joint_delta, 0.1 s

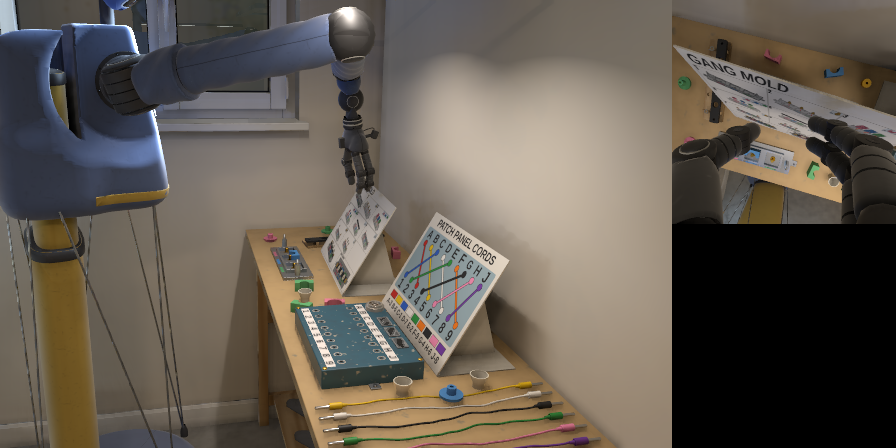R joints 110 44 -111 114 -71 3 -107, 742 -210 1150, 15 7 -99, -5 -100 -8, 61, tips 0 -43 177, 15 40 178, -15 41 178. Torso joints 855. Base. Camera -225 -1920 1566, 45 85 -27, 89 -46 2

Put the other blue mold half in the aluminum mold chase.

R517512505457485526454499t500499500i500500501m500500500 B500500500
